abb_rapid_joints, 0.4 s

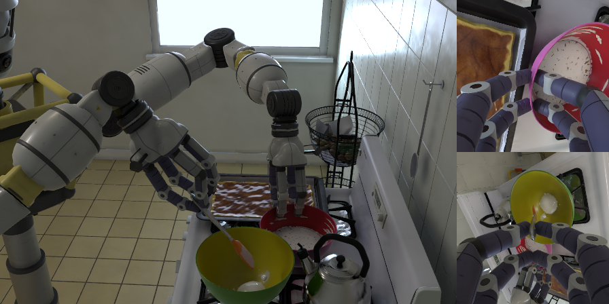R joints 95 -9 -62 88 63 -95 -119, 641 308 331, 46 39 -79, -73 -35 -60, 2, tips 30 -13 233, 29 15 234, -29 9 233, -29 -9 233. L joints 2 107 -2 111 -70 64 -13, 604 664 105, 29 -17 -94, 81 -49 34, 0, tips 29 10 234, 29 -11 234, -29 -11 233, -29 13 234. Torso joints 606. Camera 1507 -308 1038, -68 55 -48, 63 77 -1
T_ROB_R: MoveAbsJ [94.9,-9.3,-61.8,87.6,62.7,-95.0,-118.5], vmax, fine, tool0;
T_ROB_R: g_MoveTo 2.3;
T_ROB_R: Set_thumb [29.6,-13.3,233.3];
T_ROB_R: Set_index [29.5,14.6,233.8];
T_ROB_R: Set_middle [-29.5,8.8,233.2];
T_ROB_R: Set_ring [-29.5,-9.4,233.1];
T_ROB_L: MoveAbsJ [1.6,106.7,-2.2,110.9,-70.3,64.4,-12.9], vmax, fine, tool0;
T_ROB_L: g_MoveTo 0.0;
T_ROB_L: Set_thumb [29.1,10.2,234.2];
T_ROB_L: Set_index [29.5,-11.3,233.8];
T_ROB_L: Set_middle [-29.5,-10.8,233.4];
T_ROB_L: Set_ring [-29.5,12.6,233.7];
Set_torso [606.0];

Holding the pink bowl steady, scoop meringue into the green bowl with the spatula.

T_ROB_R: MoveAbsJ [96.5,-11.7,-62.0,82.8,63.8,-96.4,-119.3], vmax, fine, tool0;
T_ROB_R: g_MoveTo 0.0;
T_ROB_R: Set_thumb [28.8,22.4,212.6];
T_ROB_R: Set_index [32.5,-32.4,207.7];
T_ROB_R: Set_middle [-29.5,-37.6,202.8];
T_ROB_R: Set_ring [-29.5,36.1,203.7];
T_ROB_L: MoveAbsJ [2.2,106.5,-2.7,110.9,-70.3,64.4,-13.0], vmax, fine, tool0;
T_ROB_L: Set_thumb [30.0,-24.8,214.6];
T_ROB_L: Set_index [28.5,38.7,199.9];
T_ROB_L: Set_middle [-30.5,34.2,205.4];
T_ROB_L: Set_ring [-30.5,-33.5,206.7];
